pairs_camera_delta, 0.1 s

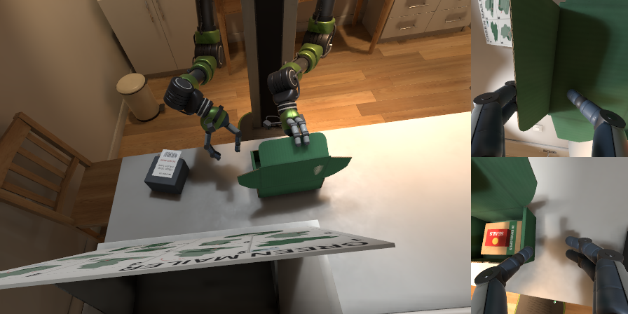R -28 -19 817, 33 86 40, -94 31 11, 50, tips 0 -34 145, 12 33 146, -12 33 146. L 182 -20 691, 11 77 -63, 14 61 78, 55, tips 0 36 145, 12 -35 146, -12 -35 146. Base. Camera 806, -12 -54 -83

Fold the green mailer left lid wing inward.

R: position x=+0 y=+0 z=+0 grip=+1 thumb thumb_x=+0 thumb_y=+0 thumb_z=+0 index index_x=+0 index_y=+1 index_z=+0 middle middle_x=+0 middle_y=+1 middle_z=+0 | L: position x=+5 y=-1 z=-13 rotation rx=+12.3 ry=-2.3 rz=-0.4 grip=-1 thumb thumb_x=+0 thumb_y=+0 thumb_z=+0 index index_x=+0 index_y=+1 index_z=+0 middle middle_x=+0 middle_y=+2 middle_z=+0 | base forward=+0 left=+0 turn_left=+0.0
